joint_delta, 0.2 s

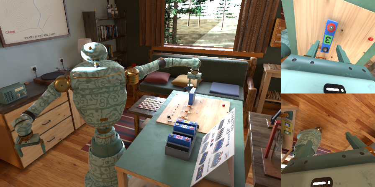R joints 16 52 3 113 164 164 124, 373 -430 50, -9 0 -100, 0 -100 0, 110. L joints 84 122 -87 52 136 -106 -76, 6 801 171, 1 0 -100, 63 78 1, 56. Torso joints 308. Base. Camera 1363 -33 802, -88 23 -41, 26 97 -2

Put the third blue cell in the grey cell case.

R500500499500500500500500 L534509464499482520461500 B500500500
